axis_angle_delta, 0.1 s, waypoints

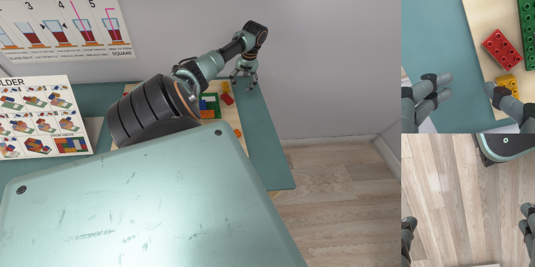R 249 -332 608, 0 0 -100, 34 94 0, 126, tips 0 -75 146, 12 74 147, -12 74 147. L 469 629 876, 0 0 -100, -82 57 0, 38, tips 0 28 145, 12 -27 146, -12 -28 147. Base. Head 71 55. Camera 75 69 1452, 19 53 -82, 94 -33 0

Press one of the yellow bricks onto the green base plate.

right position: 0.1 -0.1 -0.1; rotation: -0.04 -0.10 -0.99 0.5; index: 0.0 0.0 0.0; middle: 0.0 0.0 0.0
left position: -3.3 6.5 -0.1; rotation: 0.01 -0.01 1.00 17.7; gripper: 3.8; thumb: 0.0 -0.1 0.0; index: 0.0 0.0 0.0; middle: 0.0 0.0 0.0
base: 0.0 0.0 0.0
head: -0.2 -0.1
